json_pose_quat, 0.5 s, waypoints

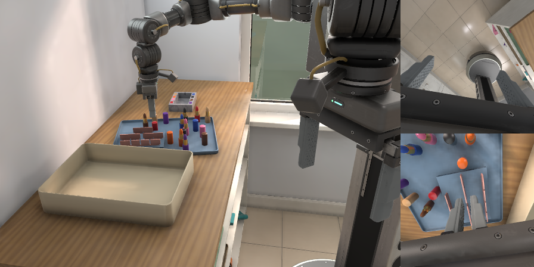R 518 -500 989, 0 0 -100, 35 94 0, 13. L 563 394 1259, 0 0 -100, 0 -100 0, 110. Base. Camera 868 658 1519, -37 -81 -46, -90 43 -3
{"right": {"position": [0.518, -0.500, 0.989], "rotation": [0.001, -0.178, -0.984, 0.001], "gripper": 0.013}, "left": {"position": [0.563, 0.394, 1.259], "rotation": [0.000, -1.000, 0.000, 0.000], "gripper": 0.110}, "base": [0.000, 0.000, 0.000]}

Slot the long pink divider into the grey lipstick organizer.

{"right": {"position": [0.568, -0.476, 0.990], "rotation": [0.000, -0.180, -0.984, 0.001]}, "left": {"position": [0.562, 0.394, 1.259]}, "base": [0.000, 0.000, -0.001]}
